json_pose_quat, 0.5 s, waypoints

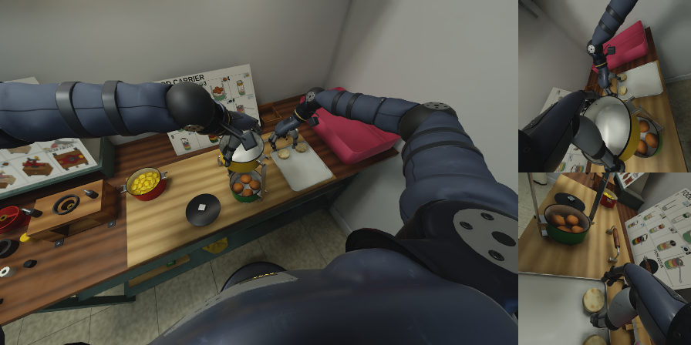R 560 -289 70, -15 -5 -99, 35 93 -10, 64, tips 15 7 124, 24 86 126, 6 86 125, -10 40 66, -22 39 59. L 442 -88 257, 8 2 -100, -58 81 -2, 96, tips 15 20 119, 22 -114 119, 4 -113 122, -12 -110 120, -27 -103 103. Head -19 56. Camera 118 -24 619, 53 -18 -83, -33 -95 0
{"right": {"position": [0.560, -0.289, 0.070], "rotation": [0.071, -0.182, -0.980, 0.037], "gripper": 0.064, "thumb": [0.015, 0.007, 0.124], "index": [0.024, 0.086, 0.126], "middle": [0.006, 0.086, 0.125], "ring": [-0.010, 0.040, 0.066], "little": [-0.022, 0.039, 0.059]}, "left": {"position": [0.442, -0.088, 0.257], "rotation": [0.040, -0.306, 0.951, 0.000], "gripper": 0.096, "thumb": [0.015, 0.020, 0.119], "index": [0.022, -0.114, 0.119], "middle": [0.004, -0.113, 0.122], "ring": [-0.012, -0.110, 0.120], "little": [-0.027, -0.103, 0.103]}, "head": [-0.332, 0.976]}

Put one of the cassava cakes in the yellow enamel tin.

{"right": {"position": [0.557, -0.291, 0.037], "gripper": 0.046, "thumb": [0.015, 0.020, 0.124], "index": [0.024, 0.075, 0.126], "middle": [0.006, 0.074, 0.125], "ring": [-0.010, 0.040, 0.065], "little": [-0.022, 0.039, 0.060]}, "left": {"position": [0.441, -0.088, 0.240], "rotation": [0.068, -0.301, 0.951, 0.001], "thumb": [0.011, -0.007, 0.124], "index": [0.020, -0.084, 0.126], "middle": [0.005, -0.096, 0.124], "ring": [-0.010, -0.099, 0.123], "little": [-0.028, -0.105, 0.102]}}
